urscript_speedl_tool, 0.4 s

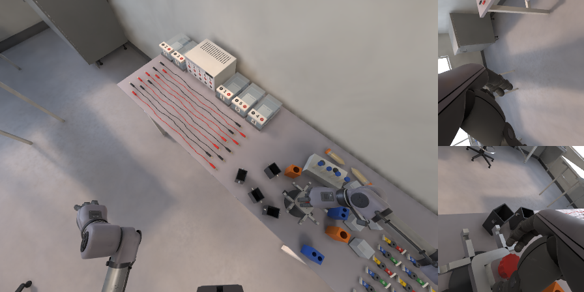R 396 775 36, 5 100 0, -100 5 5, 56, tips 15 11 124, 24 82 126, 5 83 125, -11 41 65, -27 38 59. L -449 655 -41, -68 64 -36, 24 -27 -93, 96, tips 15 12 123, 26 -105 124, 5 -106 125, -16 -106 122, -40 -102 103. Base. Camera 917, 0 93 36, 100 0 0

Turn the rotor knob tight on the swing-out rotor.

speedl(in_tool([0.029, 0.076, 0.003, 0.22, -0.04, -0.38]), a=5) # right
rq_move(106) # right
set_thumb([0.000, 0.000, 0.000]) # right
set_index([0.000, 0.000, 0.000]) # right
set_middle([0.000, 0.000, 0.000]) # right
set_ring([0.000, 0.000, 0.000]) # right
set_little([0.000, 0.000, 0.000]) # right
speedl(in_tool([0.000, 0.000, 0.000, 0.00, 0.00, 0.00]), a=5) # left
rq_move(0) # left
set_thumb([0.000, 0.000, 0.000]) # left
set_index([0.000, 0.000, 0.000]) # left
set_middle([0.000, 0.000, 0.000]) # left
set_ring([0.000, 0.000, 0.000]) # left
set_little([0.000, 0.000, 0.000]) # left
set_base([0.000, 0.000, 0.000])
